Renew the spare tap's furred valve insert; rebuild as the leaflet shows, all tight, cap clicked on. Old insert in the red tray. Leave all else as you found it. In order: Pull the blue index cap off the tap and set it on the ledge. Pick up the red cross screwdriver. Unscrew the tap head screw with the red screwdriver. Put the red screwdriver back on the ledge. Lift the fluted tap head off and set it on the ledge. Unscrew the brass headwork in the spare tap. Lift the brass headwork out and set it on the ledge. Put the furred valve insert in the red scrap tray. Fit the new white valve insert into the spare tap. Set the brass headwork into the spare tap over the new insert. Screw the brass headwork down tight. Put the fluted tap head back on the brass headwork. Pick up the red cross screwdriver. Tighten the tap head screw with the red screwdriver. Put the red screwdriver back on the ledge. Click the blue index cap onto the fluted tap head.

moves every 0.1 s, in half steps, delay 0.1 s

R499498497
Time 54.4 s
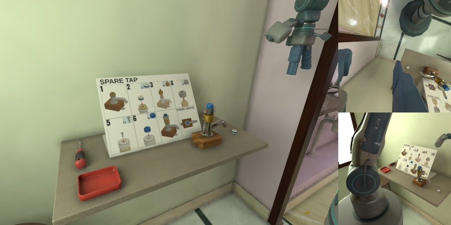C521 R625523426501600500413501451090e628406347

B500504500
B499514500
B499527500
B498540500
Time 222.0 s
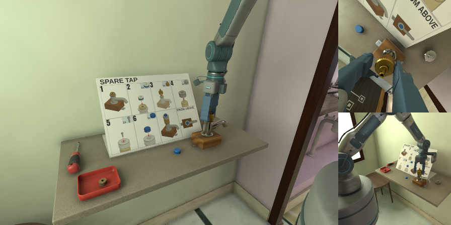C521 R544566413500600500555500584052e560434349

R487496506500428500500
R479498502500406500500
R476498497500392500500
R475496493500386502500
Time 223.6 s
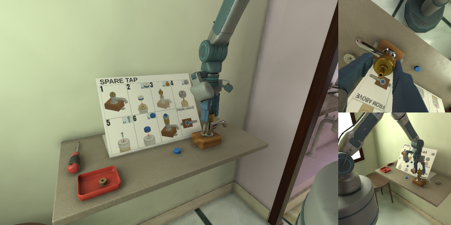C521 R537566404500600500437500422052e555430345

R524498489500386500500
R526498494500386500500
R524498500500386500500
R522496505500386500500
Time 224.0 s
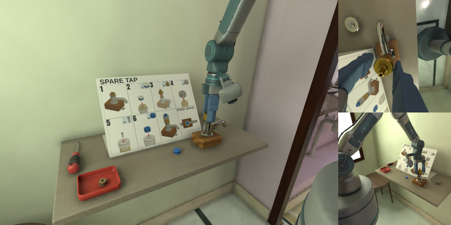C521 R542566402499600500515500401052e558429344

R520498509502388501500
R513498513503398499500
R507498513501412498500
R502496509501438499500
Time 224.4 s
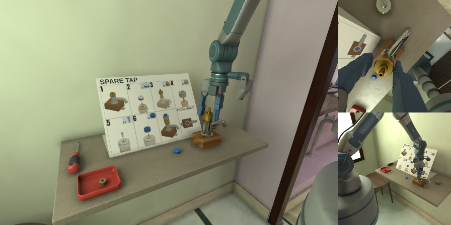C521 R545566405500600500580500439052e560429345

R501498504500462500460
R501496502500482500460
R500498500500494500460
R499496498502500499460
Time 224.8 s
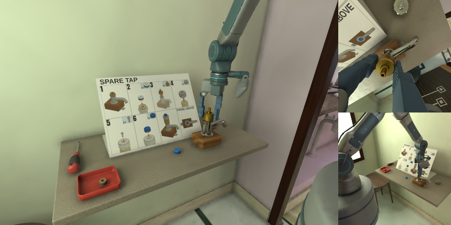C521 R546566406500600499592500461041e560430346

hold
R498496496501510502500
R498496494500524500500
R496496491500546500500
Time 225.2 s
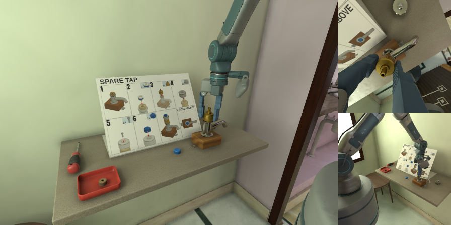C521 R545566406500600500590500457040e560430346

R494496488500568500500
R490496488500588500500
R487496488500600500500
R483496489500604500500
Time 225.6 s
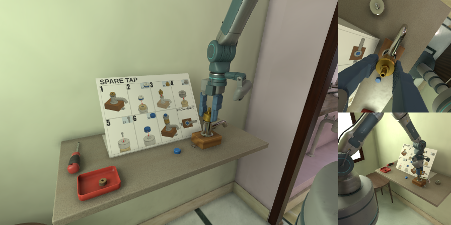C521 R544566404500600500557500418040e560430345

R482496492500606500500
R482496496500606500500
R482496500500606502500
R482496503500604502500
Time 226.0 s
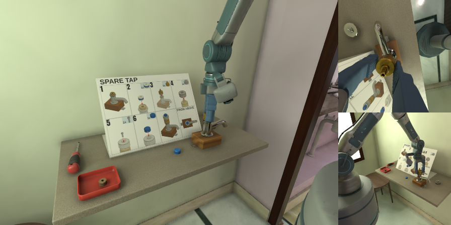C521 R540566403501600500484500401040e557429345

R483496507501606502500
R486496509501606502500
R488496511500606500500
R491498513500606500500
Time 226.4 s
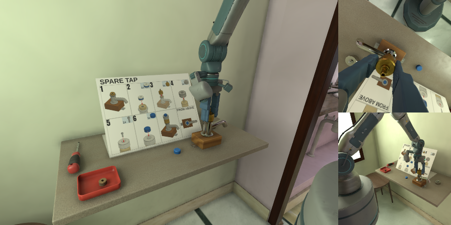C521 R537566405501600500420500440040e556431345

R493498515500606500500
R499498515502606501500
R502498514502606500500
R506498514500606500500
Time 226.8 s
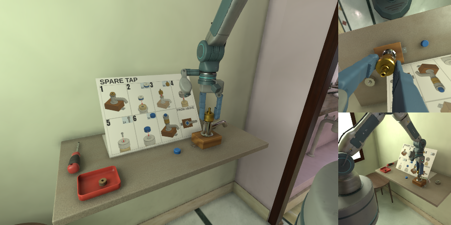C521 R536567409500600500401500512040e555433347

R509496512500604500500
R511498510501604497500
R514498510501606497500
R517498506500606497500
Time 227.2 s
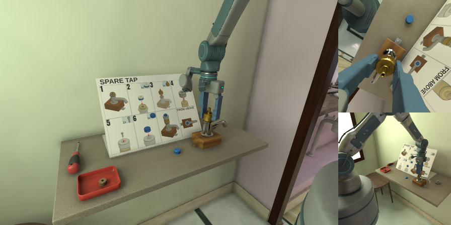C521 R538567412500600500436500577040e556434348

R518496502499606497500
R518496499499606497500
R519496496498604498500
R516496494498594498500
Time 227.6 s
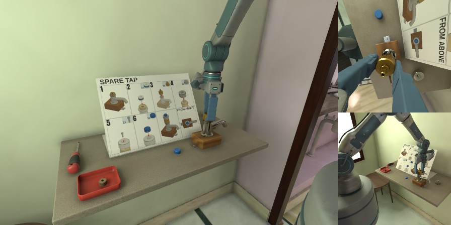C521 R541567414499600500508500600040e558434349

R513496492498580498500
R508496493497556499500
R505496493497536499500
R502496496497518499500
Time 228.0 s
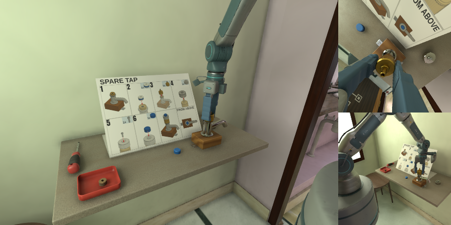C521 R544567413500600501555500583040e559434349

hold
R500496497
hold
R500496497500500500511
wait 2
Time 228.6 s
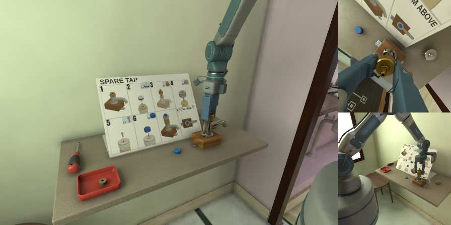C521 R544567413500600500560500580040e560434349

hold
R499498498500498500500
R498498501500488500500
R499498506500474500500
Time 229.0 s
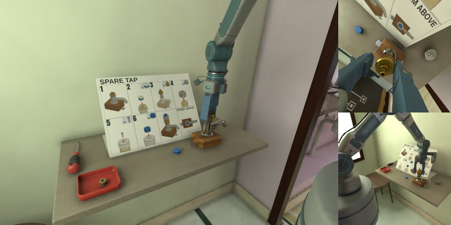C521 R544567413500600500559500581052e560434349

R495498506500450500500
R486498504500428500500
R479498502501406502500
R477496499501392502500
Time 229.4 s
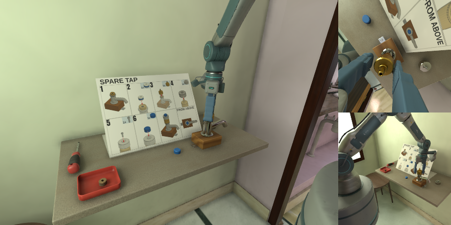C521 R542567414500600500522500598052e559435350

R477496493500386500500
R477496490500386500500
R479498486501386502500
R483498482501386503500
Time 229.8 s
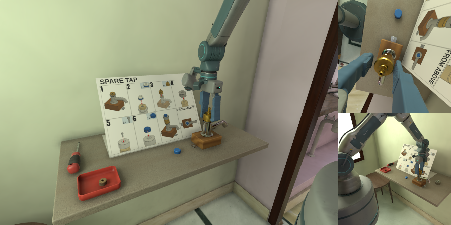C521 R537567414501600500444501583052e556435349

R485496477500386500500
R489496476500386500500
R496498473500386500500
R502498475500386502500
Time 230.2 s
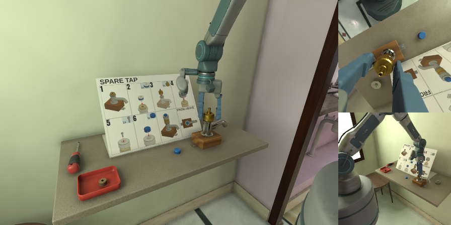C521 R535567409500600500401500514052e555434347

R505498476500386502500
R510496477500386500500
R515498478500384500500
R518498480500384500500
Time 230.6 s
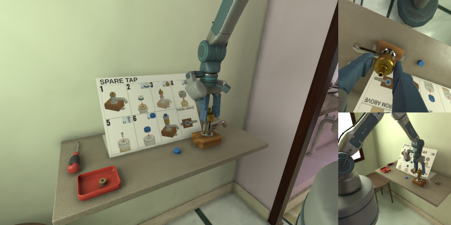C521 R536566405500600500423500437052e555431345

R521498487500386500500
R522496490500386500500
R524496495500386500500
R524498500502386500500
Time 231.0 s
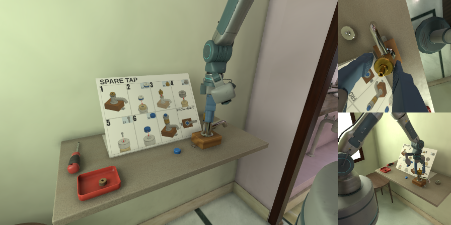C521 R540567402499600500494500400052e557429344

R524498505502386500500
R520498509500388500500
R514498513501398498500
R507498513501412498500
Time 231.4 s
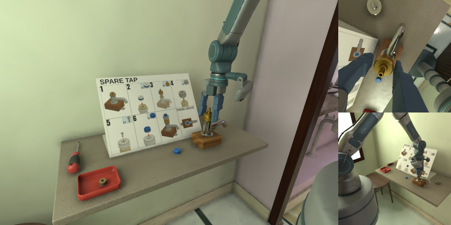C521 R545567404499600500569500427052e560429345

R502496509500436500500
R501496504501462502460
R499496503503482501460
R500498500502494499460
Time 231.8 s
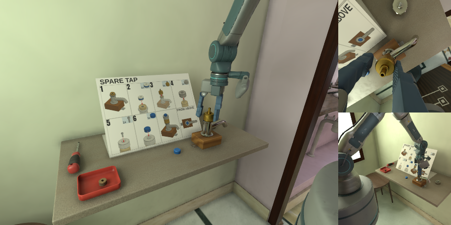C521 R546567406499600500592500460050e560430346

R499498498500500500460
R499498498500502500490
R498498496500512500490
R498498494500524500490
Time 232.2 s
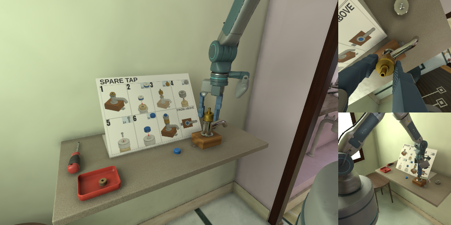C521 R546567406500600500592500461041e560430346

R496498491500546500500
R492498489500568500500
R490498488499588498500
R487498488499598498500
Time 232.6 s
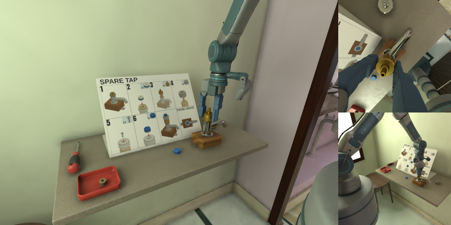C521 R544567405500600500570500429041e560430346

R483498489498604499500
R482498492498606499500
R482498496498606499500
R482498500498606502500
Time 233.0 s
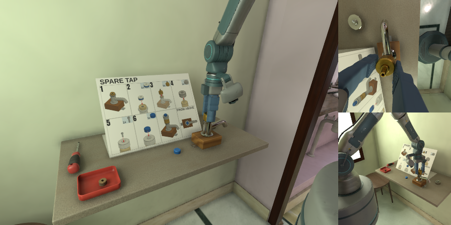C521 R541567403501600501503501400041e558429345

R482498503498606502500
R483498507499606502500
R487498509499604503500
R488498511498604501500
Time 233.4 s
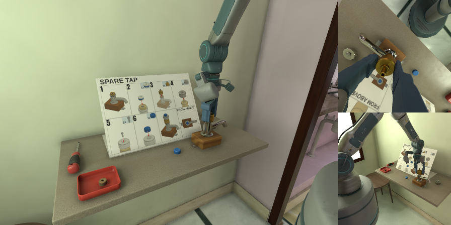C521 R537567405501600500433501426041e556430345

R492498515499606501500
R495498516499606502500
R499498515502606501500
R502498514502606500500
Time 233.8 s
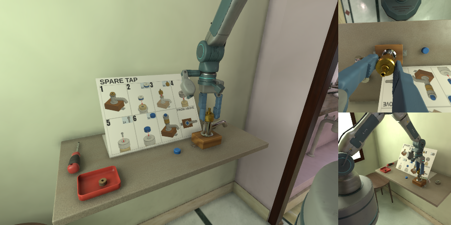C521 R536567408501600499400501493041e555433347

R506498514502606500500
R509498512500606500500
R511498510500606500500
R514498510500606500500
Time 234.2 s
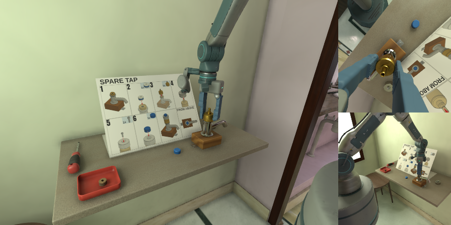C521 R537567412500600499423500564041e556434348

R517498506501606499500
R518498502501606498500
R518498499499604497500
R519498496498602498500
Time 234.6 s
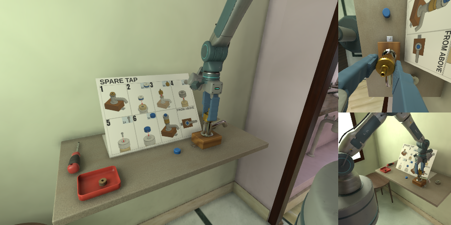C521 R540567414499600500489500599041e558435349

R516498492498594498500
R513498492498582498500
R510498492497558499500
R505498493499536498500
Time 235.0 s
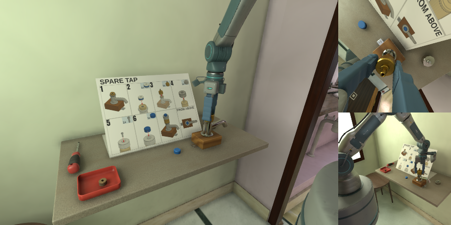C521 R543567413500600500550500586041e559434349

R501498494499516498500
hold
hold
R499498496500500500511
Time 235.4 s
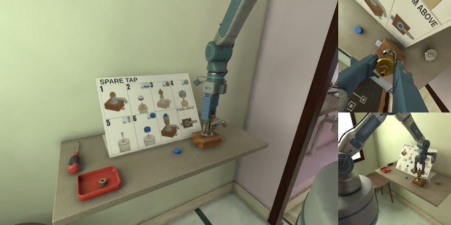C521 R544567413500600500559500580041e560434349

hold
hold
hold
R500498497500498500500
R500498500500488500500
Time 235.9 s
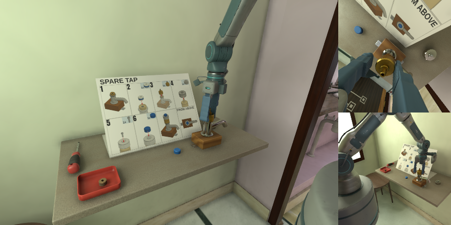C521 R544567413500600500560500580052e560434349

R498498504500474500500
R493496507500450500500
R487496506500428500500
R481498502500406500500
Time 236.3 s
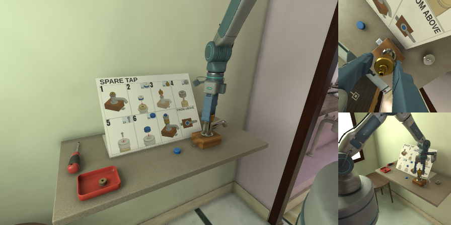C521 R543567414500600500543500590052e559435350

R477498499501394502500
R475496495500386502500
R477496490500386502500
R479496486502386501500
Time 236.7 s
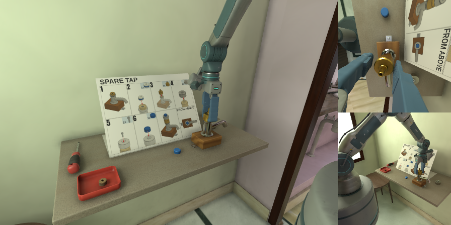C521 R539567414500600500471500596052e557435350

R483498482502386501500
R485496477500384500500
R490498475500386500500
R497498475500386500500
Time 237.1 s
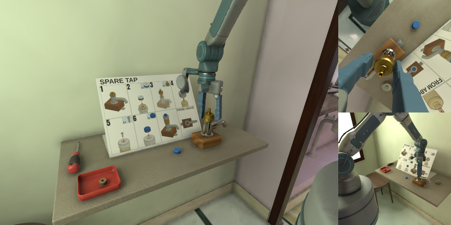C521 R535567411500600500410500544052e555434348

R500498475500386502500
R505496476500386502500
R510496475500386500500
R515498478500386500500
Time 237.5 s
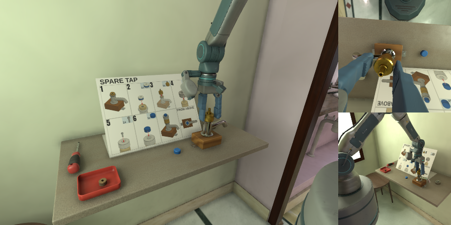C521 R535567406500600501407500463052e555432346

R517498482500386500500
R521498487500384500500
R522496490500384500500
R524498495500386500500
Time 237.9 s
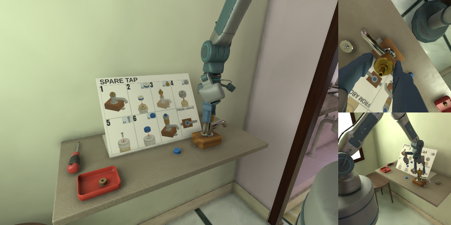C521 R539567403499600500464500407052e557430345

R522498501502386500500
R524498505502386498500
R520496509500388498500
R514498512500398500500
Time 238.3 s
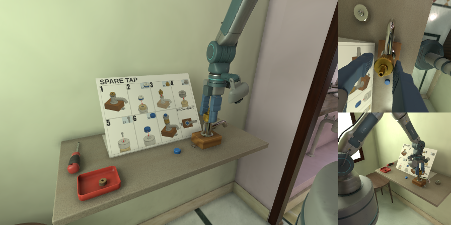C521 R543567403500600500545500410052e559429345

R507498513500412500500
R504498510500438500500
R501496504502462499460
R500496500503482501460
